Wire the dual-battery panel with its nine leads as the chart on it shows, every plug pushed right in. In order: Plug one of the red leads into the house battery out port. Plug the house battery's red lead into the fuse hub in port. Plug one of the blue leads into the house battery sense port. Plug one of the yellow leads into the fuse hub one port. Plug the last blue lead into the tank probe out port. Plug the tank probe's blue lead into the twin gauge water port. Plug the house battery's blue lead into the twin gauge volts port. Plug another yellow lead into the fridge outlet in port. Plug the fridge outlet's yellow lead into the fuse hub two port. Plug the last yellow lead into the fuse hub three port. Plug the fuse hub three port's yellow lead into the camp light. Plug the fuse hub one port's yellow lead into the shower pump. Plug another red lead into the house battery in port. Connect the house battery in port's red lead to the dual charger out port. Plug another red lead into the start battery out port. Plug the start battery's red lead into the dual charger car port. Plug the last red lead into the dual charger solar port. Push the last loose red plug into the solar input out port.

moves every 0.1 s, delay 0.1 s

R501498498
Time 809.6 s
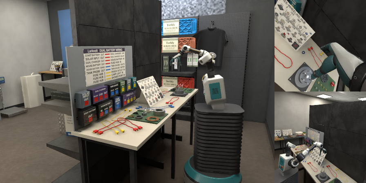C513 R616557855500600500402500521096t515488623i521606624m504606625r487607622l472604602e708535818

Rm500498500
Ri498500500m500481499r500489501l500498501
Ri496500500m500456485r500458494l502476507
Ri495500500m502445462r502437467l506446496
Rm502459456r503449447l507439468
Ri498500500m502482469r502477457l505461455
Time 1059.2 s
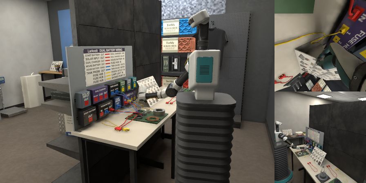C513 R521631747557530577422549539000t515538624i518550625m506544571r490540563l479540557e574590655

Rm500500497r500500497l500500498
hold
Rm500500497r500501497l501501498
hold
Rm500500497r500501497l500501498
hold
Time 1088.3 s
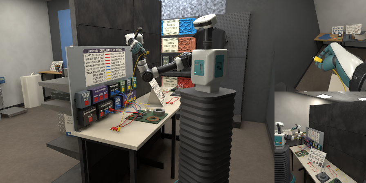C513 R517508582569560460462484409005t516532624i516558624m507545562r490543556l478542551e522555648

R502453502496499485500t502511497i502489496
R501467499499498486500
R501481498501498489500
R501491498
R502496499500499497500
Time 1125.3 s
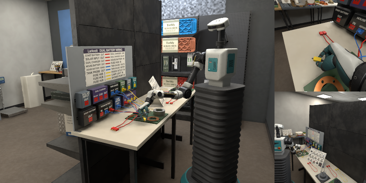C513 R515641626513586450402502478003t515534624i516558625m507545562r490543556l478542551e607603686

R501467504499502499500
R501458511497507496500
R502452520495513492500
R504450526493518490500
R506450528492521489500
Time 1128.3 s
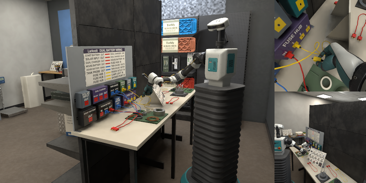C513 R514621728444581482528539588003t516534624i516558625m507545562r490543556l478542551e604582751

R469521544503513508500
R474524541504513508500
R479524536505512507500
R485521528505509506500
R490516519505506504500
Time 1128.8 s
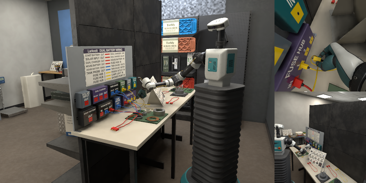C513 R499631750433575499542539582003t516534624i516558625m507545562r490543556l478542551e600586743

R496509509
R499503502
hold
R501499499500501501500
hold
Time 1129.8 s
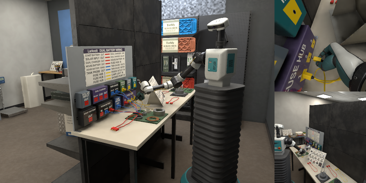C513 R496637756430572506545537582003t516534624i516558625m507545562r490543556l478542551e598588737

R496498502501499501500
R497498502
R498498501500500501500
R499498500
R499498500
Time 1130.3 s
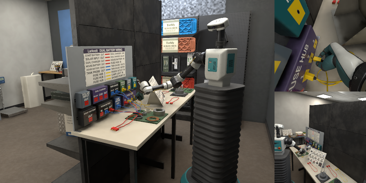C513 R494637757429571506544537582003t516534624i516558625m507545562r490543556l478542551e597588736

R499498501
R499498501
R499498501
R498498501
hold
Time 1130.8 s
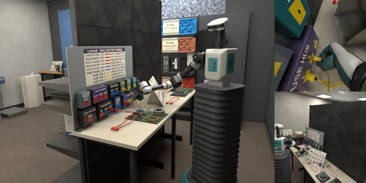C513 R493637758429571506544537582003t516534624i516558625m507545562r490543556l478542551e596588735

hold
hold
R498497499t504528488i505472486
R496496499501500501500t505529487i506471485
R496497499
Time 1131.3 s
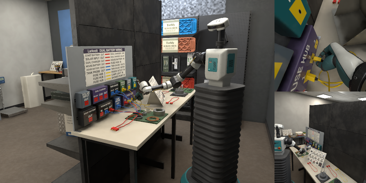C513 R493637758429571506544537582003t516534624i516558625m507545562r490543556l478542551e595587735

R496498499
R496497501
R496496502
R495494502
R494494501
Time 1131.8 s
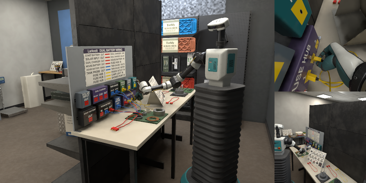C513 R492637758429570506544537582003t516534624i516559625m507545562r490543556l478542551e595587734

R493495500
R492496500
R492498500
R492498501
hold
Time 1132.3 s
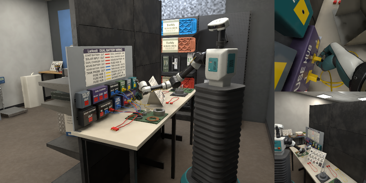C513 R491637758429571506544537582002t516535623i516559625m507545562r490543556l478542551e593587732

R496495500
hold
hold
hold
R499497500t503514495i503484494
R502498499t500499500i500499500
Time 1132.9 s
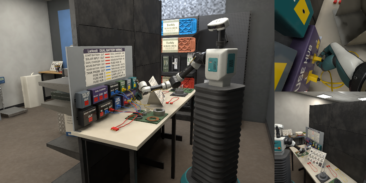C513 R491637759429571506544537582002t515535623i516559625m507545562r490543556l478542551e593587732

R502498499t500498500i500502500
R502498499t500496500i500504500
Rt500493500i500508499m500500502r500499502l500499501
Rt500492500m500497504r500496504l501498505
Rt500495501m500499505r500499505l500499504
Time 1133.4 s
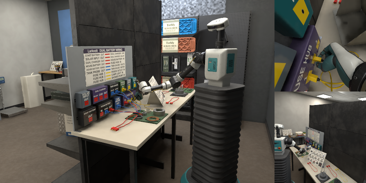C513 R491637759429570506543537582009t515530624i516564625m507545563r490543556l478541551e594587734

Rm499500506r500499503l501498504
Ri500500501m499500506r500501504l500499504
Rt500501500m500500506l501499504
Rm500499504r500501503
R504497498t500499500m500500502r500500502
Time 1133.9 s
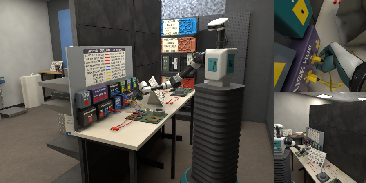C513 R491637759429570506543537582016t515525624i515569626m506543572r490541563l479539558e594587734

R508496496500499500500t500499500m500500501l500500501
R513494495r500499501
R516491495r500499501
R516483492500499499500
R512473487499496496500
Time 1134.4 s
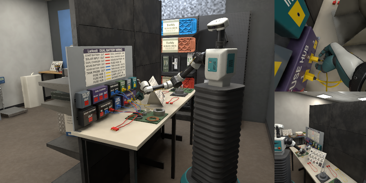C513 R495635757429570506543537583016t515524624i515569626m506543574r490541565l479539560e598587738

R504460480498492492500
R495450473496487489500
R489445468495483487500
R487445465493481487500
R487446463491479489500
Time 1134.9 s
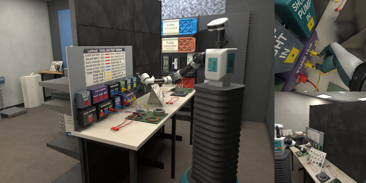C513 R496617747439578492534535587016t515524624i515569626m506543574r490540566l479539560e596580745

R488446461490477491500
R491449460489475494500
R493450457489473496500
R495452457488472498500
R497454457489473499500
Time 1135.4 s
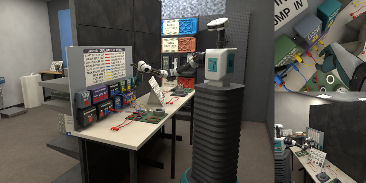C513 R492593727460582459504546588016t515524624i515569626m506543574r490540566l479539560e585570742

R499457461489474501500
R501462464490477502500
R502469473492482502500
R502477480495487502500
R502486488497491502500
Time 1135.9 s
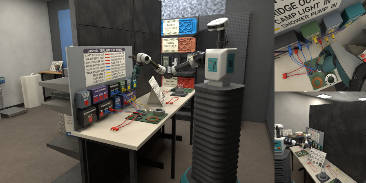C513 R492574708481573434471560574016t515524624i515569626m506543574r490540566l479539560e578564738

R501493494
R501496498
hold
hold
hold
B499499500
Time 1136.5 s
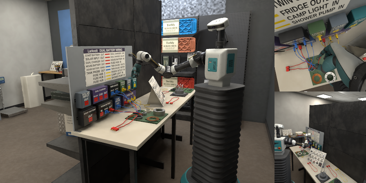C513 R492570704485571431464562570016t515524624i515569626m506543574r490540566l479539560e577563737

B497497499
B495495498
B493494498
B491492498
B489490497
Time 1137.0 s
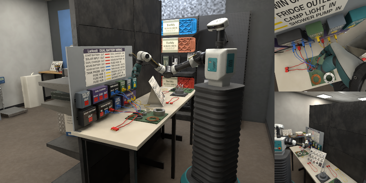C513 R493570708485571431464562570016t515524624i515569626m506543574r490540566l479539560e578563740

B487488496
B485486495
B483484495
B482483495
B480482494
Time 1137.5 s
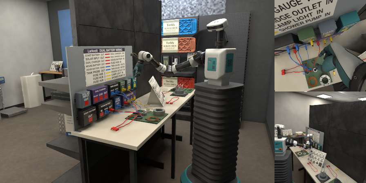C513 R496570721484571431466562571016t515524624i515569626m506543574r490540566l479539560e582563751

B478480493
B476478493
B475477493
B474476492
B472474491
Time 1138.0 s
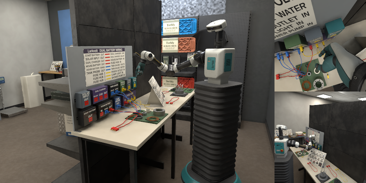C513 R502570742482570431467562572016t515524624i515569626m506543574r490540566l479539560e588563769

B470473491
B470473491
B469471491
B468470491
B467470490
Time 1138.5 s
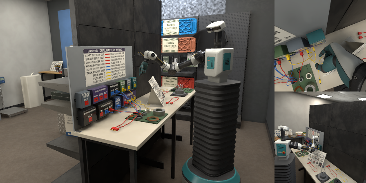C513 R511570768480571432470561573016t515524624i515569626m506543574r490540566l479539560e597563792

B466470490
B465468490
B465468490
B465468489
B464467489
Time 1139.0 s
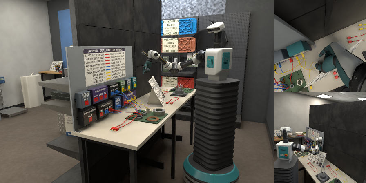C513 R521570798477571433473562574016t515524624i515569626m506543574r490540566l479539560e608563818

R502498499 B464467489
B464467489
B464467489
B465468490
B465468490
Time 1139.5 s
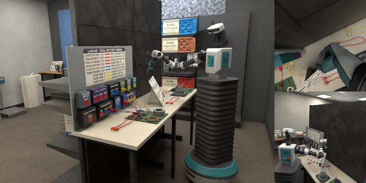C513 R534570829475570434476562575016t515524624i515569626m506543574r490540566l479539560e621563845

B466469490
B466469490
B467470490
B468471490
B468471491
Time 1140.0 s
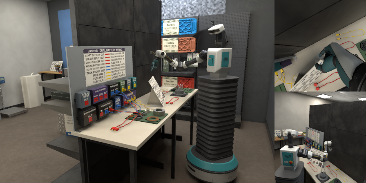C513 R546570857472570435478562576016t515524624i515569626m506543574r490540566l479539560e634563871

B470472491
B470473491
B472474492
B474475492
B474476492
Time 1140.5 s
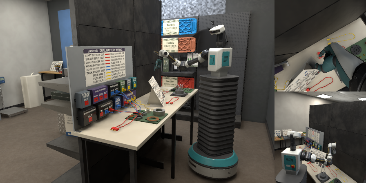C513 R558570882470570436481562576016t515524624i515569626m506543574r490540566l479539560e647563892

B476478493
B478480494
B479481494
B481483494
B483485495
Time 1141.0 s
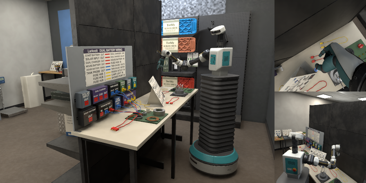C513 R568570900468570436483562577016t515524624i515569626m506543574r490540566l479539560e657563910

B485486496
B487488496
B489490496
B491492497
B493493498
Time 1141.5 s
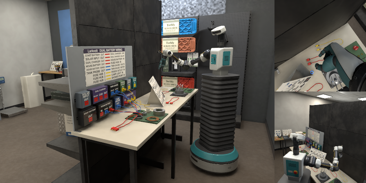C513 R574570911467570437484562577016t515524624i515569626m506543574r490540566l479539560e664563920

B495495499
B497497499
hold
hold
R500499499
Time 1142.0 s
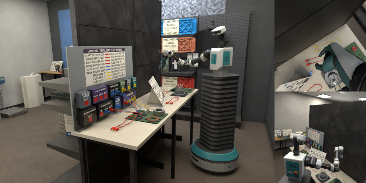C513 R576570914467570437484562577016t515524624i515569626m506543574r490540566l479539560e666563923

R498505500501499501500
R496513501502498502500
R494524502504496504500
R491532504505495506500
R489543504507493508500
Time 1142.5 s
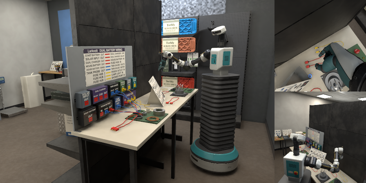C513 R573577915467572438479558579016t515524624i515569626m506543574r490540566l479539560e667565923

R488551505509491510500
R490557505511490512500
R493558507513489514500
R497557506514488515500
R500555506514487515500
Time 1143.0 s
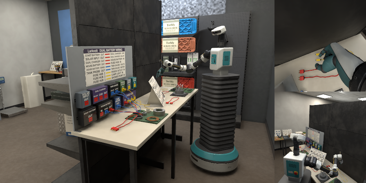C513 R568604918463575445457539581016t515524624i515569626m506543574r490540566l479539560e676576922

R504551504513487515500
R508548504513487515500
R511541503512488514500
R511532502511490512500
R510522501508493508500
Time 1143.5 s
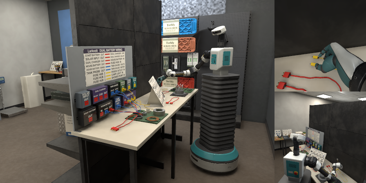C513 R570627921457576452434509574016t515524624i515569626m506543574r490540566l479539560e688586921

R508514499506495506500
R504507499503497503500
R502502499
hold
hold
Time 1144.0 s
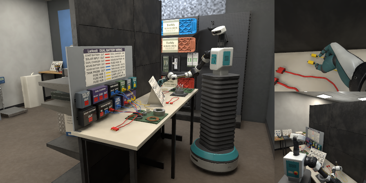C513 R572633922454576454429500570016t515524624i515569626m506543574r490540566l479539560e693589920

R494505494
R488512489501499500500
R483517485
R483516485501499500500
R483516486500499500500
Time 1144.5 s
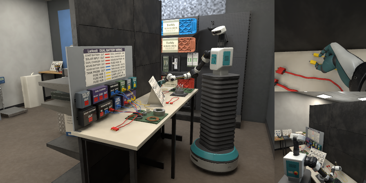C513 R568638918455577454428499569016t515524624i515569626m506543574r490540566l479539560e688592914

R485516487
R490517491
R497517495
R501514499
R501510499
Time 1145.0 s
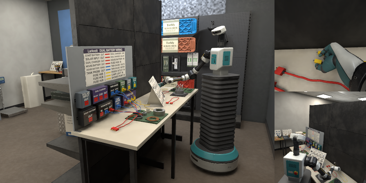C513 R562647913456577454427500569016t515524624i515569626m506543574r490540566l479539560e680594903

R501506500
R501504499
hold
R501499499
hold
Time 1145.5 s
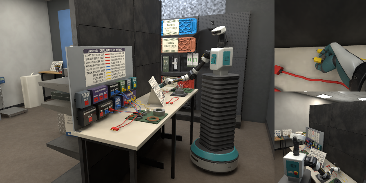C513 R562650914455577454427499569016t515525624i515569626m506543574r490540566l479539560e678594901

hold
Rt500505500i500494500
R501498499500499500500
Rt499505500i500493500
Rt499505500i500493500
Rt499504500i500493500
Rt499505500i501493500
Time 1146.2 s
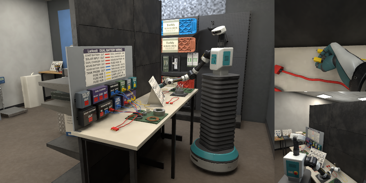C513 R562651914456577453427500568007t516529625i515561626m506543574r490540566l479539560e678594901

Rt500505499i501493498
Rt501515495i503484494m500500498r500500498l500501498
Rt501516494i503484493m500500497r500500497l501500497
Rt500513495i502488495m500500497l501500497
Rm500500497r500500497l501501497
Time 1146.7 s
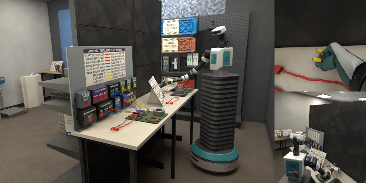C513 R562651914456577453427500568004t516531624i516557626m507543572r490540564l479539558e678594901

R501497499t501513496m500500497r500500497l501500497
R501494499m500500497l500500498
R501490499t501512497m500500497r500500497l500500498
R501485499
R502481499m500500497r500501497l500501498
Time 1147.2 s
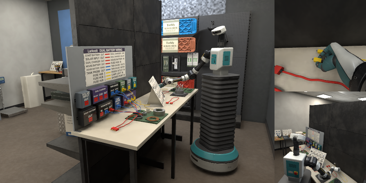C513 R562649914456576453427500568004t515531624i516557626m507544568r491540560l479539554e679594902

R502480499
R502482499m500500497r499501498
R501488499m500501498r499501499l500501499
R501494499
hold
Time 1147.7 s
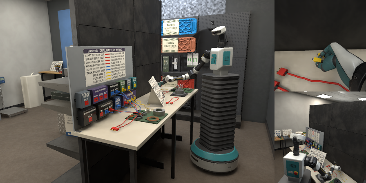C513 R562642914456577453427499568004t515531624i516557626m507544564r490541557l479541552e681593905

Rt502513497m500501499r500502499l500501499
hold
R501493498
R501486498
R502475501500501498500
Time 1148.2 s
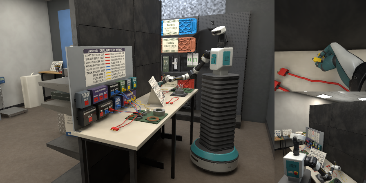C513 R562641913456576453427500568005t516531625i516557626m507546563r490543556l478542551e681593905

R503466505501504496500
R505456511503509494500t501514495i502487495
R508450517505515491500t502517494i503484494
R510444521507521491500t502519493i503481492
R511441521507524494500t502521492i504479491
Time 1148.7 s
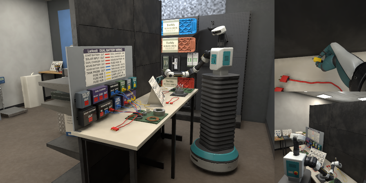C513 R564623919457583463438503578004t516532624i516557626m507546563r490543556l478542551e682590912

R512440518507525497500t503524491i505476489
R512439516507525500500t503526490i505474488
R513438514508524502500
R514437513508522504500
R514437511508520505500
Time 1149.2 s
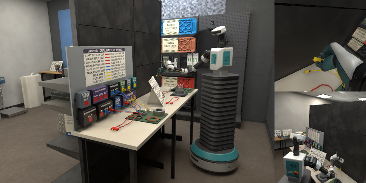C513 R570594929449586493474493596004t516532624i516557626m507546563r490543556l478542551e677585914

R514437510507518505500
R513438508507516506500
R513438507506515508500
R512437506505514510500
R511438505504513510500
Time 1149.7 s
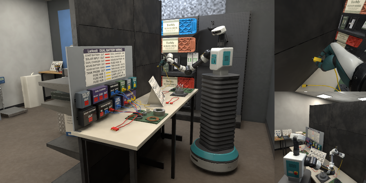C513 R575564935441579517504481598004t516532624i516557626m507546563r490543556l478542551e668580910

R510437504503511511500t503523492i504477490
R509437504503510512500t503525490i504475488
R508437504502508514500t503523491i504477490
R508437503502507514500t502515495i503485494
R508436503501506515500t501511497i501488496
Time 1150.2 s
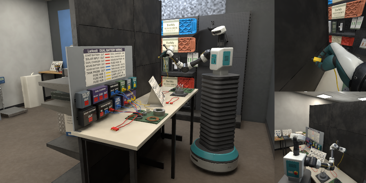C513 R579534938430565531524480595004t516533624i517557626m507546563r490543556l478542551e657571905

R508436502501505515500
R507437502501504515500i501487495
R507437501500504515500t502512496
R506441501498505514500
R505446500494507511500
